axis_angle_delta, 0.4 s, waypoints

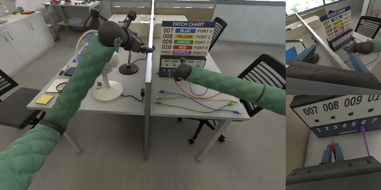R 897 -255 88, 75 -1 -66, -2 -100 0, 13. L 774 -32 375, 72 -56 -42, -70 -62 -36, 110. Base. Camera 145 -6 626, 72 -3 -69, -4 -100 0

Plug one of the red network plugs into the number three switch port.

right position: 4.8 -1.6 -3.1; rotation: -0.01 -0.07 -1.00 5.2; gripper: 0.0
left position: 0.0 0.0 0.0
base: 0.0 0.0 0.0
